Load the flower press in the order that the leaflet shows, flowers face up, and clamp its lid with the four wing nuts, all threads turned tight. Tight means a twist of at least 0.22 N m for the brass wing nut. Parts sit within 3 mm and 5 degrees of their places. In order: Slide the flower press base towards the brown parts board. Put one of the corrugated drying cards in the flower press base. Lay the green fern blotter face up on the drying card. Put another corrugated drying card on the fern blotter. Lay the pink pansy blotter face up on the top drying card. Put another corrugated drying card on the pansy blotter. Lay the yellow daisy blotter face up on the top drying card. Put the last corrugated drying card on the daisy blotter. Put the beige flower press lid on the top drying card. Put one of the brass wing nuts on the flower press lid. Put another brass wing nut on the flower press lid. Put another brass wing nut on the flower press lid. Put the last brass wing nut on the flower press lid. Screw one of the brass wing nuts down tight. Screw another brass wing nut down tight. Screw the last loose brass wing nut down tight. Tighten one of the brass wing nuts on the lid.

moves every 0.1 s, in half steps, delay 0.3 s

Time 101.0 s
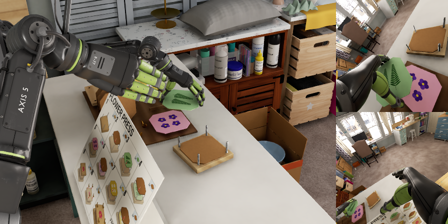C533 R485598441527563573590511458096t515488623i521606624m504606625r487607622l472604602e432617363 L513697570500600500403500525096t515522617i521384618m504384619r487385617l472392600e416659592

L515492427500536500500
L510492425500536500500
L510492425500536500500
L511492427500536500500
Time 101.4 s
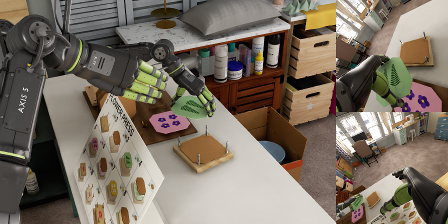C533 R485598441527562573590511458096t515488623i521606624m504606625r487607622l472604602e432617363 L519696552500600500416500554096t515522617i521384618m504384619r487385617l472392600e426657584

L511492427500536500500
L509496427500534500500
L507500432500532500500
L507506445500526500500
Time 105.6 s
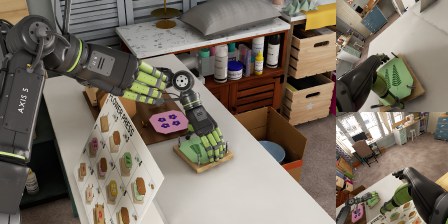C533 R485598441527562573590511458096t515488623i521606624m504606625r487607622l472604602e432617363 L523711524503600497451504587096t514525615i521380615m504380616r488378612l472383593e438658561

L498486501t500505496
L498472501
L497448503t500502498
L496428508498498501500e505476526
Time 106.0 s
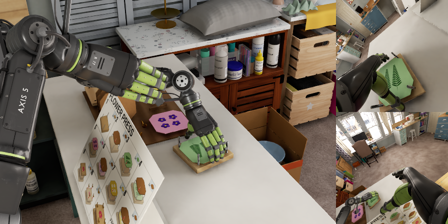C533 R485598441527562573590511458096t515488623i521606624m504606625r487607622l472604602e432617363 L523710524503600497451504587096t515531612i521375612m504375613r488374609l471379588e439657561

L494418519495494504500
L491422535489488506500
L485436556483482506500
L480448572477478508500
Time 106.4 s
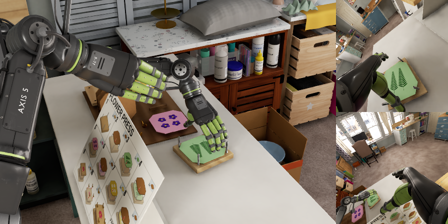C533 R485598441527562574590511458096t515488623i521606624m504606625r487607622l472604602e432617362 L522695527502600495448505585096t515533610i521374611m504373612r488373608l470378586e439654567

L477458582474476511500
L476460584472474512500
L476462584472474512500
L474462585474474511500
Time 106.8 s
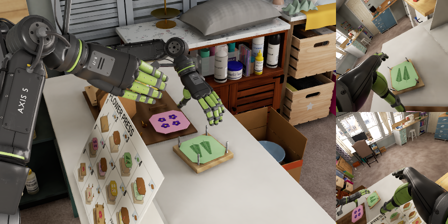C533 R485598441527562573590511458096t515488623i521606624m504606625r487607622l472604602e432617362 L519685539498598481436514576096t515533610i521374611m504373612r488373608l470378586e433653578

L474464585474474511500
L471464584473474509500
L459472577473474509500
L444480572474474511500
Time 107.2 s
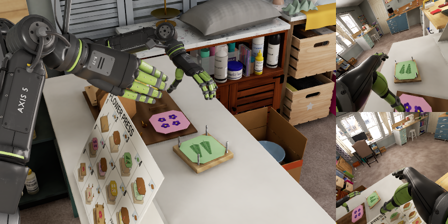C533 R485598441527562573590511458096t515488623i521606624m504606625r487607622l472604602e432617362 L513676559497591459420522556096t515533610i521374611m504373612r488373608l470378586e425654588

L428488567474474511500e417518549
L415494560472474510500e401518550
L407500557472476510500e392518543
L405500555474476511500e391512533
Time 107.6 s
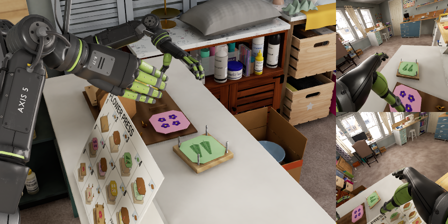C533 R485598441527562573590511458096t515488623i521606624m504606625r487607622l472604602e432617362 L501672574500581442409525534096t515533610i521374611m504373612r488373608l470378586e411657597

L405500555474474511500
L407500555472474512500
L406502553472476512500
L406502553472476510500
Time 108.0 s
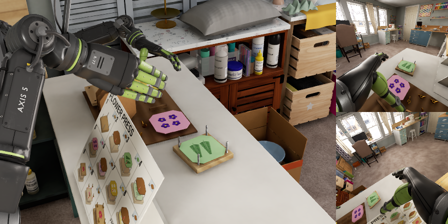C533 R485598442527562573590511458096t515488623i521606624m504606625r487607622l472604602e432617363 L483672585507570429404523513096t515533610i521374611m504373612r488373608l470378586e386659605

L406502553473476509500
L407504555474476511500
L409510556472476512500
L415520554472476510500
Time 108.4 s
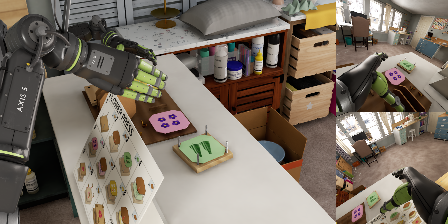C533 R485598442527562573590511458096t515488623i521606624m504606625r487607622l472604602e432617363 L463672596517555419402516490096t515533610i521374611m504373612r488373608l470378586e363658606

L430534543471480508500
L448548528470484506500
L473556503468488500500
L493558479466494494500
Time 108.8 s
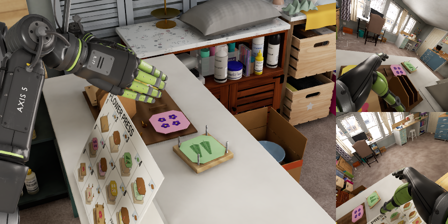C533 R485598442527562573590511458096t515488623i521606624m504606625r487607622l472604602e432617363 L446675608529540413405505471096t515533610i521374611m504373612r488373608l470378586e349662600

L507552464470498491500
L514544459474500492500
L512532466481500494500
L506520479488500496500
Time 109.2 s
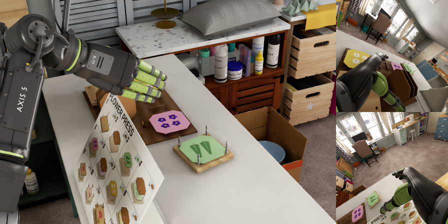C533 R485598442527563573590511458096t515488623i521606624m504606625r487607622l472604602e432617363 L443686605535517408406500465096t515533610i521374611m504373612r488373608l470378586e349671591

L501508491495500497500
hold
L499498498
hold
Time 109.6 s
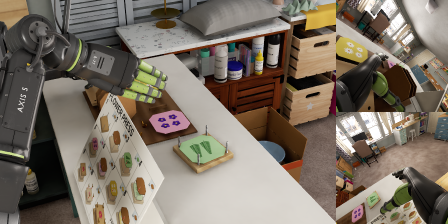C533 R485598442527562573590511458096t515488623i521606624m504606625r487607622l472604602e432617363 L445691600535506407406500465096t515533610i521374611m504373612r488373608l470378586e352676587

L501498497
L503502490
L506504479
L511506465
L517508456e492510484
L517508456e492510484
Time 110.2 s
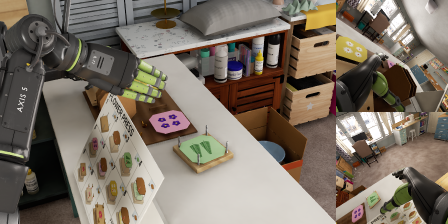C533 R485598442527562573590511458096t515488623i521606624m504606625r487607622l472604602e432617363 L446691599535506407406500465096t515533610i521374611m504373612r488373608l470378586e352677586

L512506462e495508485
L508500474
L506498485
hold
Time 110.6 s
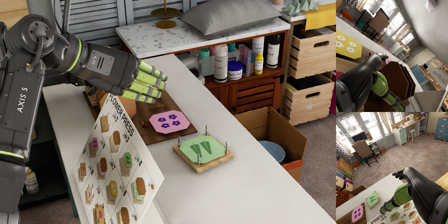C533 R485598441527563573590511458096t515488623i521606624m504606625r487607622l472604602e432617363 L449693590535506407406500465096t515533610i521374611m504373612r488373608l470378586e351679583

hold
hold
hold
hold
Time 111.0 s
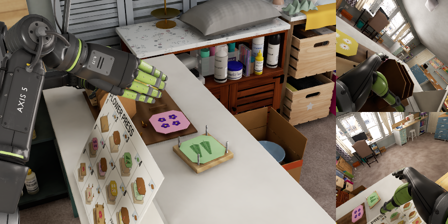C533 R485598441527562573590511458096t515488623i521606624m504606625r487607622l472604602e432617363 L450693588535507407406500465096t515533610i521374611m504373612r488373608l470378586e350679582

L500500500
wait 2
L499498498
hold
Lt500497503i500507505m500507505r500507505l501501502
L498498501498498501500t500490508i500513509m500513509r500513509l502506507
Lt500487508i500513509m500513509r500513509l502508508
L498496501i500505503m500506503r500505504l501511510
Lt501500500i500501500m499500500l500506505
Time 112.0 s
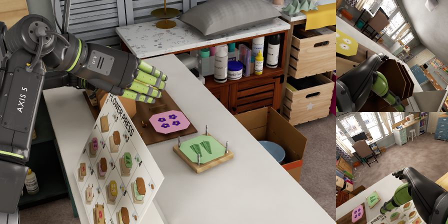C533 R485598442527562573590511458096t515488623i521606624m504606625r487607622l472604602e432617363 L450693587536506407407500464096t515528615i521383617m504382619r488382615l471381591e350679582

L498498501t501502498i500503501m500500499r500502501l500506505
Lt500502498i500504502m500501500r500503501
Lt499498501i500506503m500504502l500503502
Lt500497501
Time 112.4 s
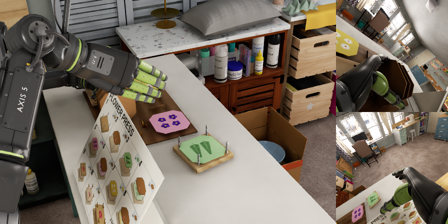C533 R485598442527562573590511458096t515488623i521606624m504606625r487607622l472604602e432617363 L450693588536506407407500464096t515527615i521384618m504385620r488384617l472391599e350679582

L498498501t500497502l500502501
Lt500497501i499504502m500502501l500502501
Lt500498501
Lt500499500r500501501
L500498500
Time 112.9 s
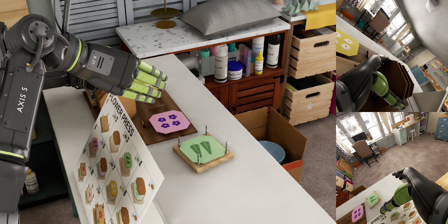C533 R485598442527562573590511458096t515488623i521606624m504606625r487607622l472604602e432617363 L450693588536506407407500464096t516525616i521386619m504388622r488386617l472395602e350679582

L500488500
L500476500502500499500t499499500i500505502r500503501
L499464503506500500500
L496456508511500502500
L491452518519500506500
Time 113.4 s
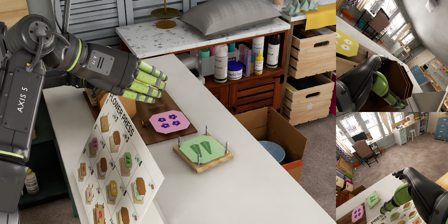C533 R485598442527562573590511458096t515488623i521606624m504606625r487607622l472604602e432617363 L450691588536506407407500464096t516525615i521386619m504388622r488386618l472396602e349679582

L490454527525500511500
L489460531529502511500
L492468532533502510500
L508474523532504508500t498499500i501505502e500454544
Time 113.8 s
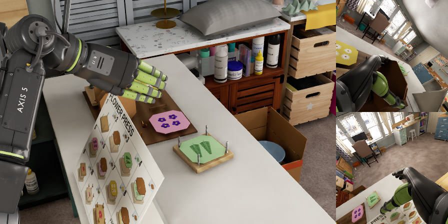C533 R485598442527562573590511458096t515488623i521606624m504606625r487607622l472604602e432617363 L449682592535520409407500464096t516525615i521386619m504388622r488387618l472396602e345672588

L529476509531508504500e520458546
L554478492527514499500
L576480481526520495500
L590486474523522494500
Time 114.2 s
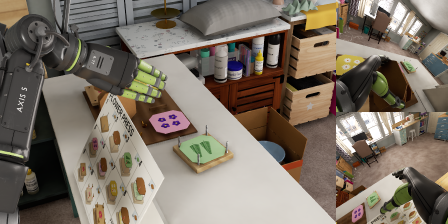C533 R485598442527563573590511458096t515488623i521606624m504606625r487607622l472604602e432617363 L450677597530543415406503467096t515525615i521386620m504388622r488387618l472396602e345662598

L597486469523522492500
L598486465525522492500
L595486464525522492500
L588486460523524492500
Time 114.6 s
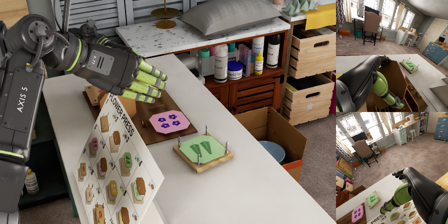C533 R485598442527563573590511458096t515488623i521606624m504606625r487607622l472604602e432617363 L471674590517558421402512487096t515525615i522386620m504388622r488387618l472396602e364658606

L579488452522524490500
L568490445524524490500
L556492441525526492500
L547492438525526492500
